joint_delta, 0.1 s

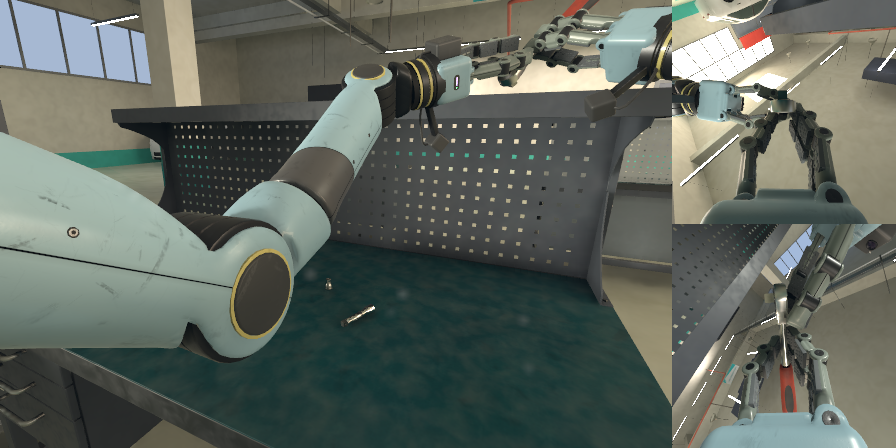R joints 67 -7 52 81 -52 -24, 771 14 482, 53 83 19, -70 29 65, 7. L joints 55 -4 70 79 -47 -79, 748 39 468, 61 -74 27, 67 67 31, 16. Torso joints 422. Head 26 16. Camera 159 41 367, 87 42 -27, 44 -90 0

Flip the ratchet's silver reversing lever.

R495502507501498500493 L490494517483511516515
